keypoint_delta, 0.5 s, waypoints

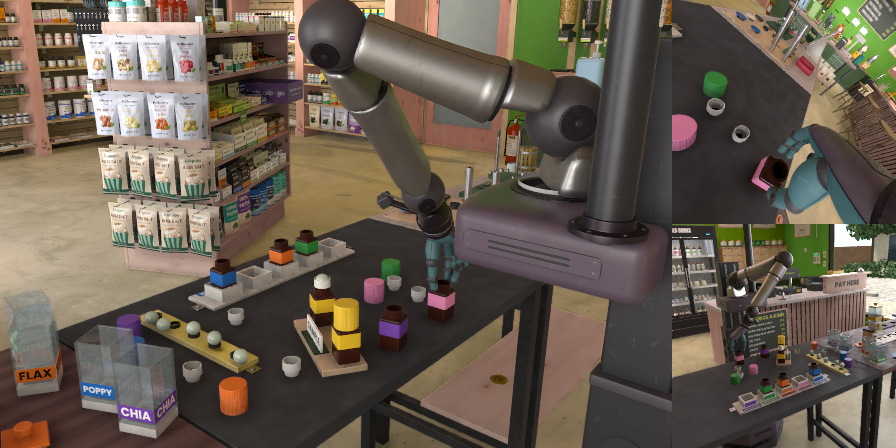R 214 499 1200, 0 100 0, 63 0 78, 49, tips 15 15 124, 23 79 126, 7 79 126, -10 40 66, -21 39 59. Base. Camera 582, 0 30 95, 100 0 0

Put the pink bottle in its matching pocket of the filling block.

R500525500515500520483500480t500507500i500488500m500489500r500500500l500500499 B500500500
